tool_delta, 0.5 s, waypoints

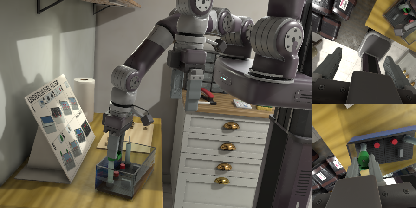R -86 393 825, -9 100 3, 30 -1 96, 23. L 83 186 709, 1 100 1, -27 0 96, 94. Base. Camera 519, 3 28 96, 100 -9 0

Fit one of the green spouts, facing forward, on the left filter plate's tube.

R497500524500500500477 L500500500500500501500 B500500500
